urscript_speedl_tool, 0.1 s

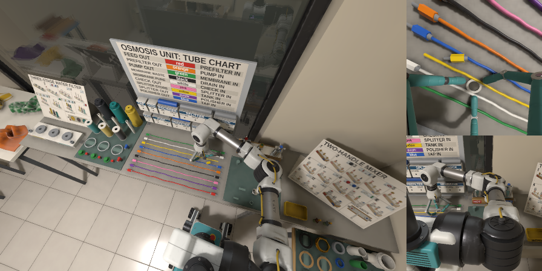R -14 1000 426, 0 100 0, -96 0 28, 41, tips 0 -27 167, 23 14 167, -24 14 167. Base. Camera 974, 0 86 51, 100 0 0

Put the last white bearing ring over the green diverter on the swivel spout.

speedl(in_tool([0.000, 0.000, 0.000, 0.00, 0.00, 0.00]), a=5)
rq_move(194)
set_thumb([0.000, 0.011, -0.001])
set_index([-0.011, -0.006, -0.001])
set_middle([0.011, -0.006, -0.001])
set_base([0.000, 0.000, 0.00])
